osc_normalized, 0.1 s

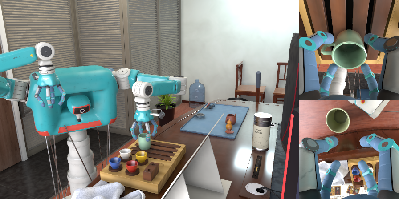R 310 -137 280, -1 0 -100, 24 97 0, 51, tips 0 -32 123, 32 0 123, 0 32 123, -32 0 123. L 425 224 99, 0 0 -100, 100 -9 0, 67, tips 0 40 123, 40 0 123, 0 -40 123, -40 0 123. Base. Camera 1416 -214 564, -87 41 -26, 44 90 -3

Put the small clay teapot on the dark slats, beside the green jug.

[0.000, 0.000, 0.000, 0.000, 0.000, 0.000, 0.19, 0.000, 0.000, 0.000, 0.000, 0.000, 0.000, 0.000, 0.000, 0.000, 0.000, 0.000, 0.000, 0.001, 0.000, 0.065, 0.000, 0.000, 0.000, -0.07, 0.000, 0.000, 0.000, 0.000, 0.000, 0.000, 0.000, 0.000, 0.000, 0.000, 0.000, 0.000, 0.000, 0.000, 0.000]
